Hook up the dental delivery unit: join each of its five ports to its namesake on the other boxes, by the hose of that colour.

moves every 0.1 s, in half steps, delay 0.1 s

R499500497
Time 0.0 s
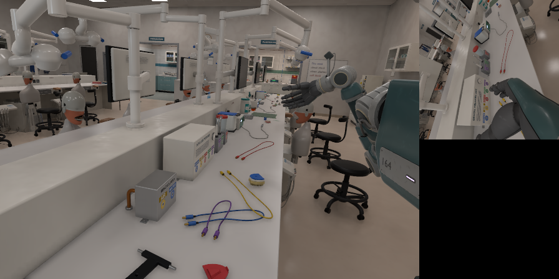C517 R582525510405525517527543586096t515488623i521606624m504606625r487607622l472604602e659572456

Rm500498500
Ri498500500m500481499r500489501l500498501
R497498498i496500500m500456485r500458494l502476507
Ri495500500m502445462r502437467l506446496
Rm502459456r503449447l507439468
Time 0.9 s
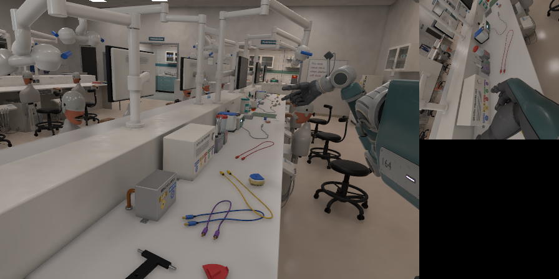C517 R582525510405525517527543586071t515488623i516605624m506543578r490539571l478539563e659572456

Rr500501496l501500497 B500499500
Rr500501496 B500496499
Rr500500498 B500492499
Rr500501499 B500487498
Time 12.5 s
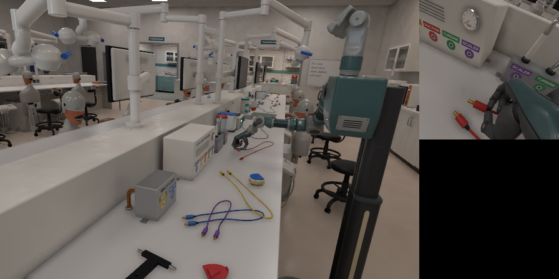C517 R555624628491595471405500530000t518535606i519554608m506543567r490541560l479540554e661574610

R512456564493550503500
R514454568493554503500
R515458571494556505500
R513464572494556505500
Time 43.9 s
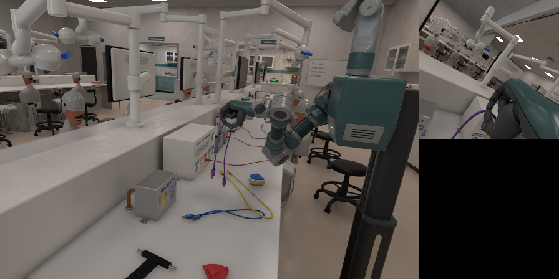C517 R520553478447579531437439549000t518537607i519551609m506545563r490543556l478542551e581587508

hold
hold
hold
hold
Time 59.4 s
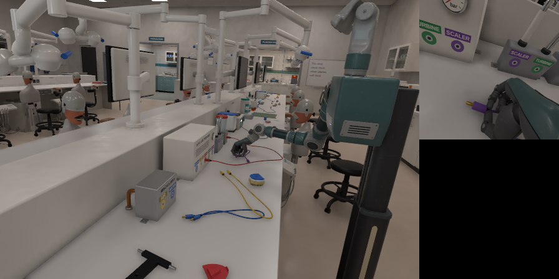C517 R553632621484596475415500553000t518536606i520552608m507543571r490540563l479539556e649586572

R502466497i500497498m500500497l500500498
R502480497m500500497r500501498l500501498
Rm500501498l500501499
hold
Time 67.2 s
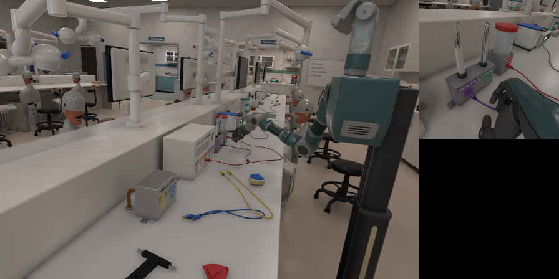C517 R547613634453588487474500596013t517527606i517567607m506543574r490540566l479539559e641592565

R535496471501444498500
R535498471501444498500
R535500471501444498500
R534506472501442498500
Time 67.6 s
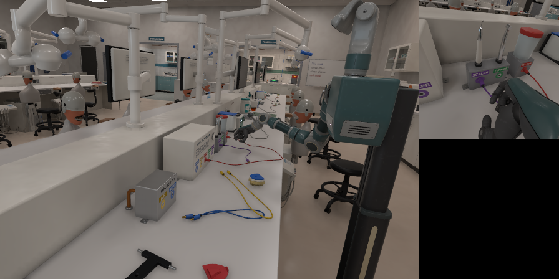C517 R555613628463589472439499579013t517527606i517567607m506543574r490540566l479539560e651586571

R531512473501442498500
R527520475501444498500
R526526477501444498500
R526528477503444499500
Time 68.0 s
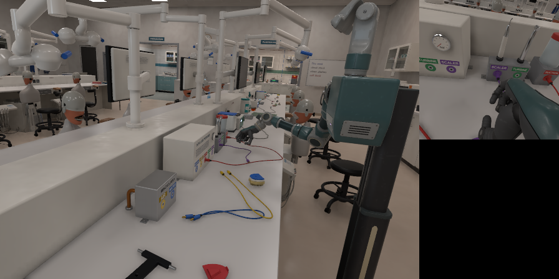C517 R561616623478589461413500549013t517527606i517567607m506543574r490540566l479539560e653582576

R524528475503444499500
R524530475503446499500
R522526479503450499500
R517520482503460499500
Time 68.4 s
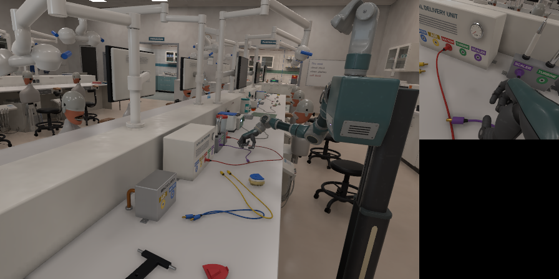C517 R566623618495590457401500512013t517527606i517567607m506543574r490540566l479539560e648579579

R512512489503474499500
R507506493502488501500
R503500495
hold
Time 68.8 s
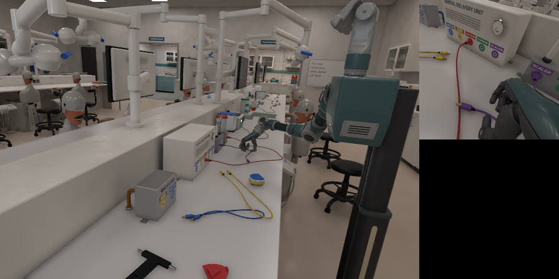C517 R568625617501591458400500496013t517527606i517567607m506543574r490540566l479539560e647578580

R501498496500500500500
R501500496
R498506489504496501500
R496516478508494498500
R494530467514490500500
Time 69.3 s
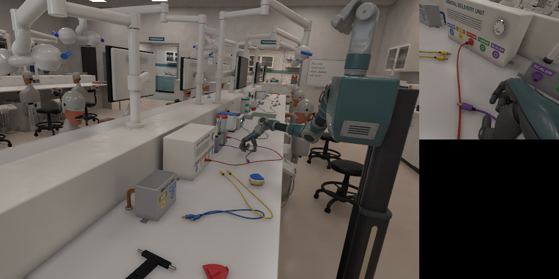C517 R568626616502591459400500495013t517527606i517567607m506543574r490540566l479539560e647579580

R494540459518488502500
R495542465516490501500
R497536476512494501500
R500524490
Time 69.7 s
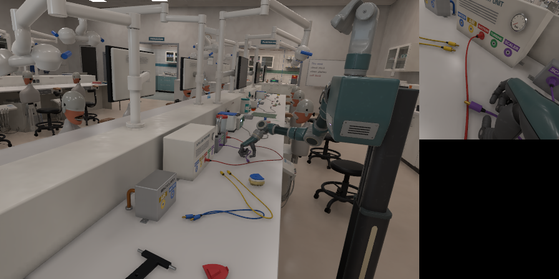C517 R567634610504595469401501488013t517527606i517567607m506543574r490540566l479539560e649583576

R502514494
hold
R502502497
hold
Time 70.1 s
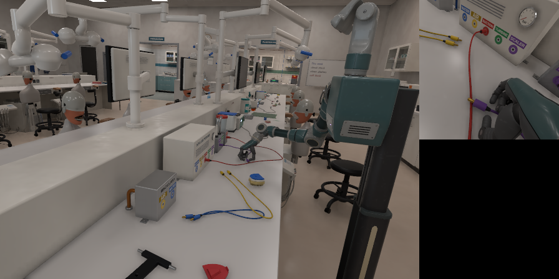C517 R567637609504596471401500487013t517527606i517567607m506543574r490540566l479539560e649583575

hold
R502500497t500505500i500495500
R502498497
hold
R502500497i501495500
hold
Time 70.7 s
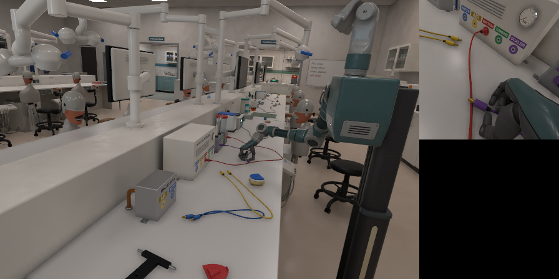C517 R567637609504596471401500487006t518532606i518563608m506543574r490540566l479539560e649583575

Rt500501500i501495500
Rt500502500i500495500
Rt500503501
Rt500503501i500495501
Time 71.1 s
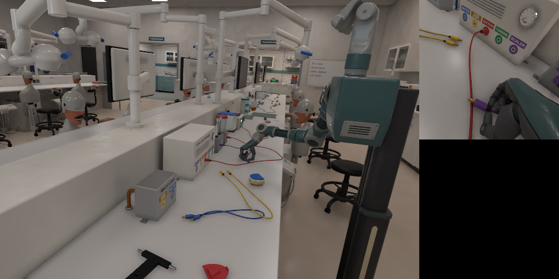C517 R567637609504596471401500487001t518534606i519556608m506543574r490540566l479539560e649583575

Rt500503500i501496500
Rt500501500i500499500
Rt500502499i500497498r500500499
R499494497t500504498i500495497m500500498r500500497l500500498
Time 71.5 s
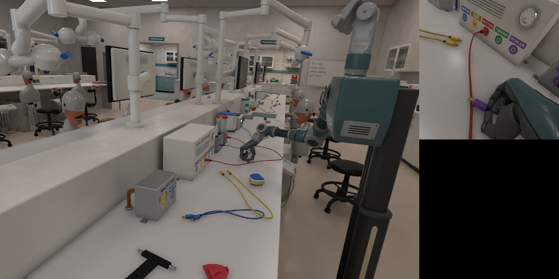C517 R567637609504596471401500487000t518535606i519555608m506543574r490540566l479539560e649583575

R501486498t500506497i501493496m500500497
R501468498i501494497m500500497r500500497l501500497
R502454497t500503499i500497499m500500497r500500497
R502454497t500502499m500500497r500500497l500500497
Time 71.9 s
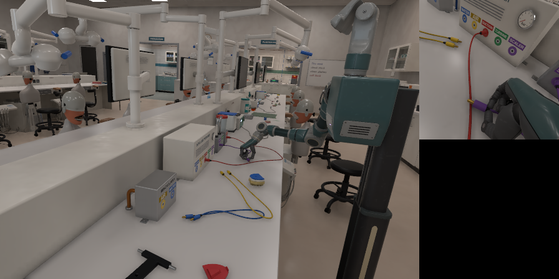C517 R567633609504596471401500487000t518536606i519553608m506543571r490540563l479539557e650582576

R501464496m500500497r500500497
R499478497r500501498l500501498
Ri501497498m500501498
R502498497
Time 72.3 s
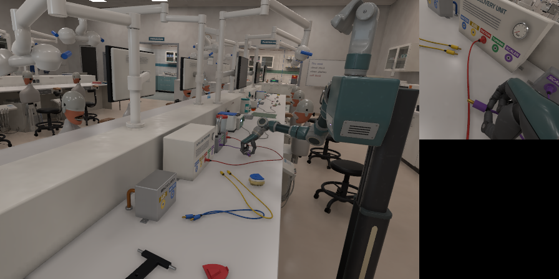C517 R567627609504596471401500487000t517535606i519554608m506543567r491541560l479540554e651581577

hold
hold
R498494496500506500500
R495488497497516501500
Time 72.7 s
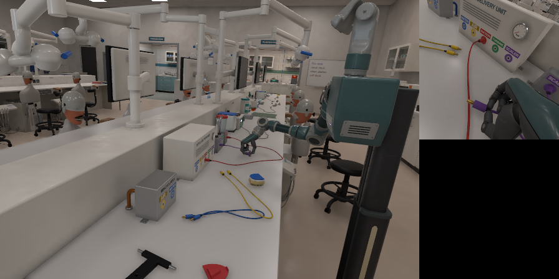C517 R567627609504596471401500487000t517535606i519553608m506544566r491541560l479540554e652581577

R489480495497530501500
R486474493496542499500
R481468492494550501500
R480466491494552501500
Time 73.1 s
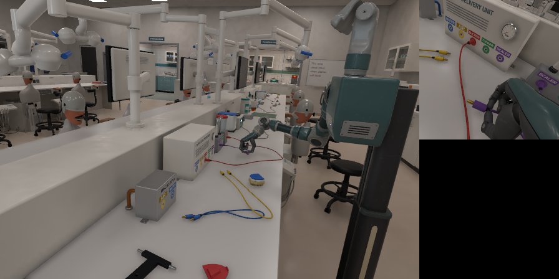C517 R564623608497595468401500510000t517535606i519553608m506544566r491541560l479540554e656583574

R481466489493554503500
R480466491493554503500t500504499i500496498r499501500
R479470488493554503500r499501499l500501499
R476472489495554504500t501505498i501495498m500500499r499501498
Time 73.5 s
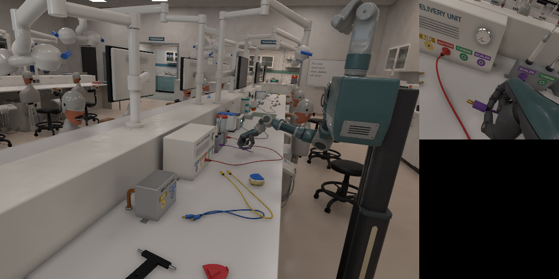C517 R559616607483593468411500546000t517536606i519553608m506544566r490541560l479540554e658587569

R473480486495554504500i501494497m500500498r500501498l500501498e478534458
R469488486495554504500t501506497m500501497r500501498
R465494483495554504500t501507497i501493496r500501498
R464500482497554505500l500500499
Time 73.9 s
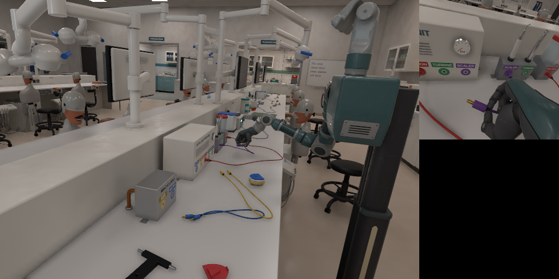C517 R552613605469591473435500576000t518536606i519553608m506545564r490542557l478541552e652594559

R465504483498556506500i501494496
R467508485498556506500t500504498i501496498
R469516486498554506500m500499501r500500501l501500501
R470522487498554506500
